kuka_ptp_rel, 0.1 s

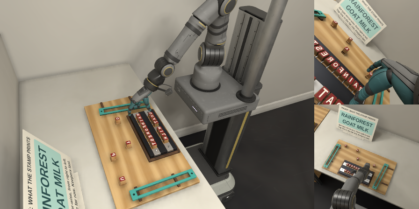R joints -71 12 -58 138 14 -1 3, 430 77 86, 1 0 -100, 100 -2 1, 54, tips 12 -8 104, 13 82 104, 5 36 62. Torso joints 581. Base. Camera 695 795 754, -34 -70 -63, -92 40 5

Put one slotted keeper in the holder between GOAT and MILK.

PTP_REL {A1 10.17, A2 -0.64, A3 8.03, A4 1.10, A5 -11.38, A6 -4.03, A7 6.49}
GRIP(27.6)
SET_index({index_x 0.0, index_y -2.1, index_z -1.2})
